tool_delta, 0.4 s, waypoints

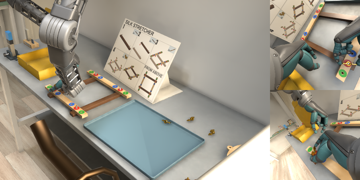R -375 752 1300, -80 53 28, 35 2 94, 24, tips 14 20 124, 15 75 125, 6 43 68, -10 42 60. L -336 737 1406, -42 90 -8, -89 -43 -17, 10, tips 15 -29 124, 16 -64 125, 6 -43 74, -10 -40 66. Base. Camera 1599, 0 51 86, 100 0 0

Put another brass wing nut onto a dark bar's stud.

R500500500500500500506t501496500i500503500m500500505r500499505 L500500500500500500499t500500500i500500500m500500500r501500500
